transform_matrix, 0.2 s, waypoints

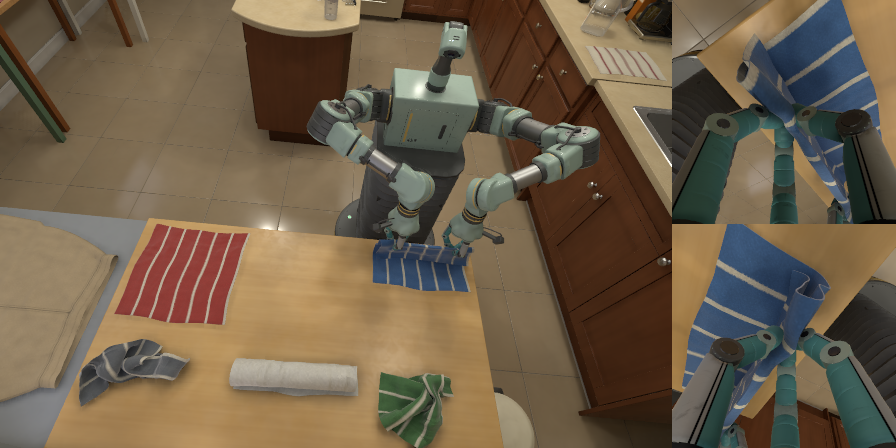R 512 -96 938, 9 -1 -100, -100 1 -9, 0, tips 0 -8 148, 4 5 148, -6 6 148. L 510 85 936, 10 0 -100, 100 0 10, 0, tips 0 10 144, 4 -5 142, -7 -4 142. Base. Camera 1107 -300 1848, -58 2 -82, -7 99 7
right matrix: -0.007 -0.996 0.092 0.512 -1.000 0.007 -0.007 -0.096 0.007 -0.092 -0.996 0.938; gripper: 0.000; thumb: 0.000 -0.008 0.148; index: 0.004 0.005 0.148; middle: -0.006 0.006 0.148
left matrix: -0.002 0.995 0.097 0.510 1.000 0.001 0.003 0.085 0.003 0.097 -0.995 0.936; gripper: 0.000; thumb: 0.000 0.010 0.144; index: 0.004 -0.005 0.142; middle: -0.007 -0.004 0.142
base: 0.000 0.000 0.000

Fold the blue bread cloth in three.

right matrix: -0.006 -0.997 -0.079 0.542 -1.000 0.007 -0.003 -0.097 0.004 0.079 -0.997 0.932; gripper: 0.038; thumb: 0.000 0.021 0.128; index: -0.027 -0.016 0.118; middle: 0.025 -0.014 0.119
left matrix: -0.001 0.997 -0.072 0.538 1.000 0.001 -0.001 0.085 -0.001 -0.072 -0.997 0.929; gripper: 0.014; thumb: 0.000 -0.009 0.132; index: -0.016 0.009 0.124; middle: 0.016 0.009 0.124
